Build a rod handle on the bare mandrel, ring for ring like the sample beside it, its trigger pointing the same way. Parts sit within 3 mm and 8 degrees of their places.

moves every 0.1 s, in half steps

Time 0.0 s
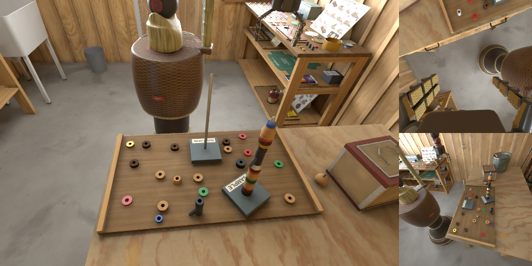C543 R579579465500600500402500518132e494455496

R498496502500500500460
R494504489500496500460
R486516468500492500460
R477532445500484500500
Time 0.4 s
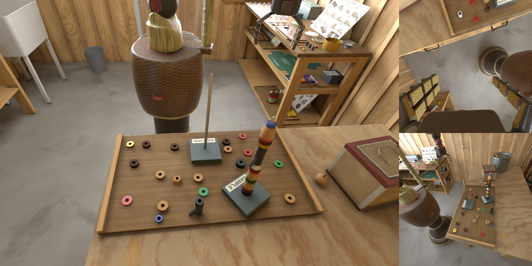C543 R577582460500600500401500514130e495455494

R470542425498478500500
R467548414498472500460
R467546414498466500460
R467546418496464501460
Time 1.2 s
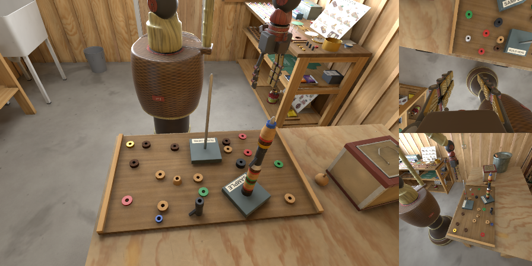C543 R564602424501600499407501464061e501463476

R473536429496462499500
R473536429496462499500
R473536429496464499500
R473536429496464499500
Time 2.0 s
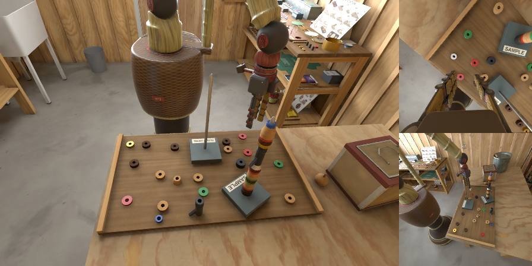C543 R552621390504600498440500420048e504476454

R469544415497464496500
R469544415497468496500
R469542419496472499500
R475534435496480499500
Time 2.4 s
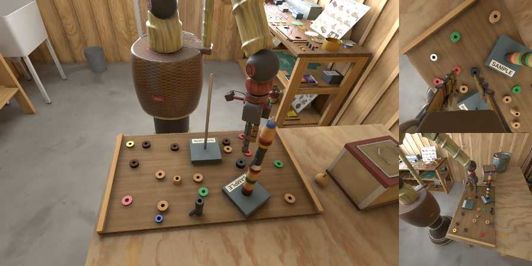C543 R545631372506600498461501408048e503486440

R482522456498488498500
R489510475498494500500
R494504487498496500500
hold
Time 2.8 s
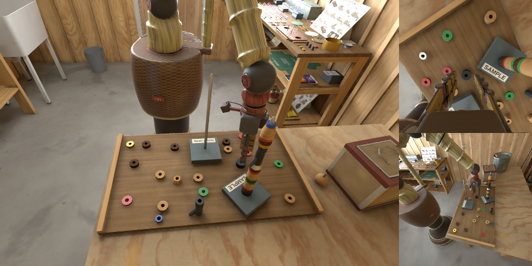C543 R543634366507600498465501406048e502491434

R498498500
R498496502498500500500
hold
hold
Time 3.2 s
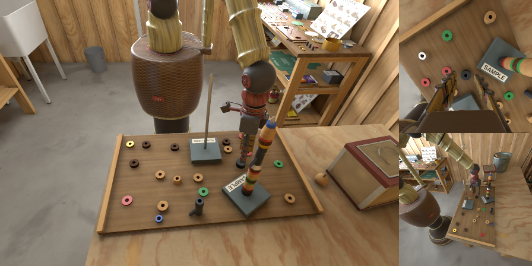C543 R543634366506600498465500406048e502491434

hold
hold
R499494504
R497492504
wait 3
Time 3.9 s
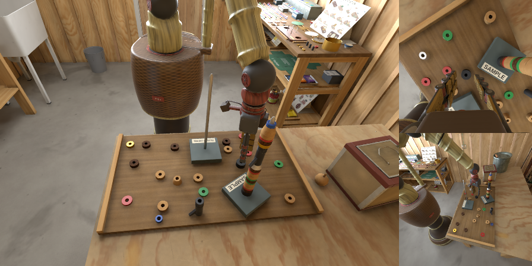C543 R543634367506600498465500406048e502491435

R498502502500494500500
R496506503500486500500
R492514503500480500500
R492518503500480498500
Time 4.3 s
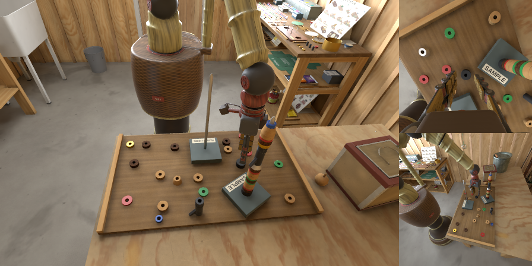C543 R542636367506600498474500404048e502492434

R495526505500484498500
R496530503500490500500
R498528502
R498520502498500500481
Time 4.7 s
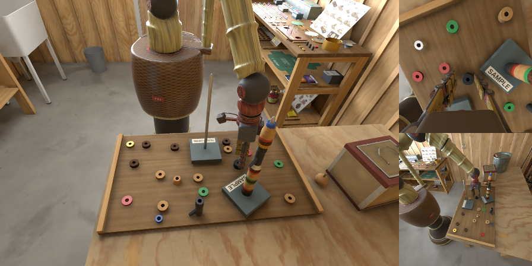C543 R542642367507600499482501402048e503496431

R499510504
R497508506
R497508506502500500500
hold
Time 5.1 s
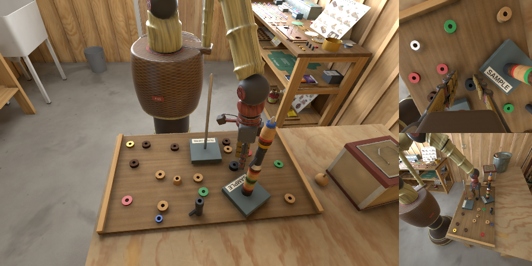C543 R542643366507600497482498402040e503497431

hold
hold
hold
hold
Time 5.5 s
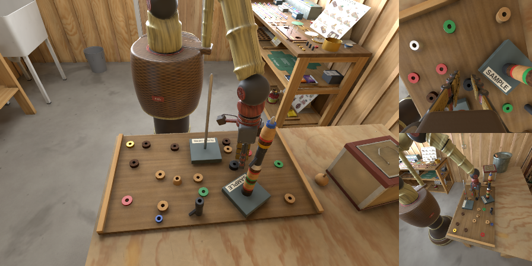C543 R542643365507600497482498402030e503496431

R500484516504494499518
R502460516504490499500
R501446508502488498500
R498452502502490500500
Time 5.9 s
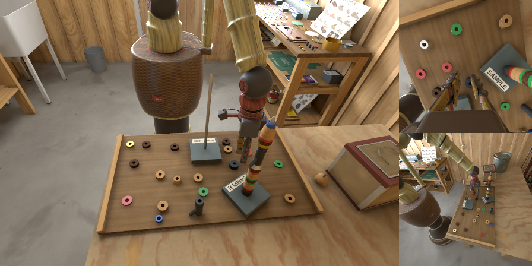C543 R543637367507600498488499401029e502492434

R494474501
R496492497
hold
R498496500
